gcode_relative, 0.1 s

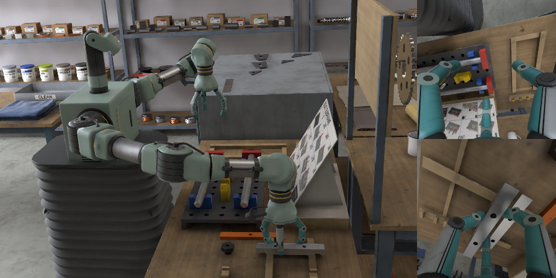R 641 -371 58, 0 -5 -100, 5 100 -5, 51, tips 0 -11 148, 28 22 146, -47 27 146. L 352 251 260, 0 0 -100, -34 94 0, 103, tips 0 60 147, 52 -30 146, -51 -30 147. Base. Camera 674 -1622 867, -16 92 -35, 99 15 -7

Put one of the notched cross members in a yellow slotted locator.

T1 G91 G1 X-11.7 Y17.6 Z9.7 A0.0 B0.0 C0.0 S36.5
T2 G91 G1 X0.0 Y0.0 Z0.0 A0.0 B0.0 C0.0 S103.4
